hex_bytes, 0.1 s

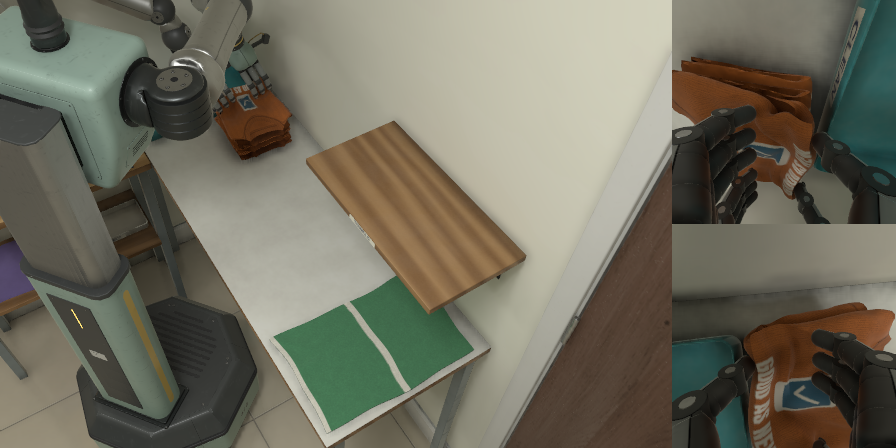R -225 1253 1522, 31 95 1, 49 -14 -86, 53, tips 0 -36 145, 23 34 146, 0 34 147, -23 34 147. L -325 1258 1469, 36 93 5, -49 15 86, 52, tips 0 36 145, 23 -34 147, 0 -34 147, -23 -33 146. Base. Camera 2130, 1 78 62, 100 -1 0

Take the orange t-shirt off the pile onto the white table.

80080080080080080093E8008008008008008008008008008008008007FF7FC7FC800800800952800800800800800800800800800800800800800800800
